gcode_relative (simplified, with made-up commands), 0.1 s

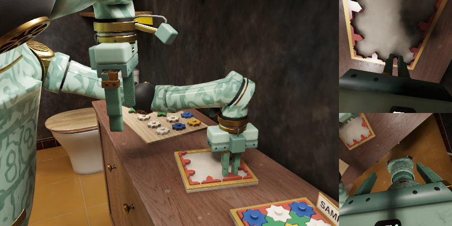R 412 3 1000, 0 0 -100, 0 -100 0, 110. L 634 141 782, 0 0 -100, 98 19 0, 13. Base. Camera 515 -450 1169, -5 93 -36, 100 4 -3

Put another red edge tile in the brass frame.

T2 G91 G1 X-0.1 Y-0.5 Z-0.3 A0.0 B0.0 C0.0 S0.2
